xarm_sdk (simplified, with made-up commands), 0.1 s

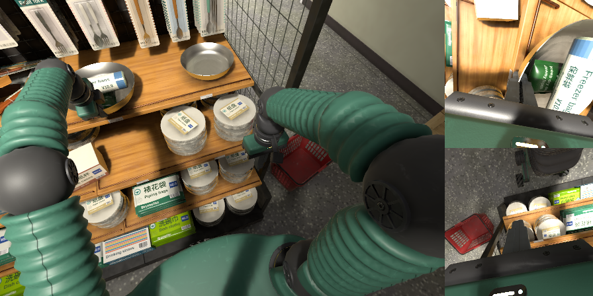R 359 -240 874, 0 0 -100, 0 100 0, 0. L 713 191 901, 40 -1 -91, 91 0 40, 3. Base. Head -20 57. Camera 99 -24 1465, 50 -18 -84, -34 -94 0
right.set_servo_cartesian([359.1, -239.5, 873.6, -179.8, -0.2, -179.7])
right.set_gripper_position(0)
left.set_servo_cartesian([713.2, 191.5, 900.7, 156.1, 0.3, 89.6])
left.set_gripper_position(20)
base.move(0.0, 0.0, 0.0)
head.move(-20.1, 57.4)

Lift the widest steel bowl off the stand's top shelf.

right.set_servo_cartesian([358.9, -239.5, 873.7, -179.9, -0.1, -179.7])
left.set_servo_cartesian([712.3, 192.0, 905.0, 155.8, 0.1, 89.5])
left.set_gripper_position(0)
base.move(-0.1, -0.1, 0.0)
